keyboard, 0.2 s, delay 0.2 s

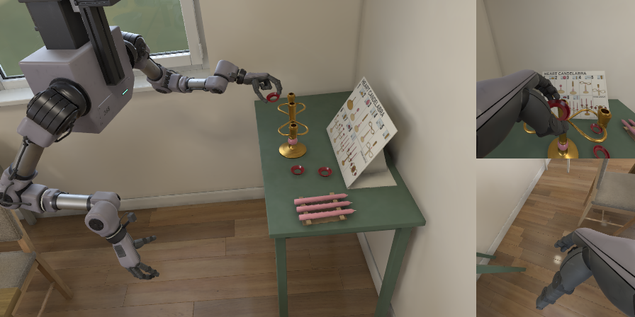R -376 963 737, 48 75 45, 5 48 -87, 96, tips 15 -12 123, 26 105 124, 5 106 125, -16 106 122, -40 102 103. L 64 750 1341, 49 73 -48, -87 35 -35, 49, tips 16 -14 124, 23 -74 125, 5 -82 126, -12 -42 56, -28 -40 51. Base. Camera 1033, -6 62 78, 99 10 0

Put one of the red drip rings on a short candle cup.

L> d19 r28 w25 q6 l3 x15
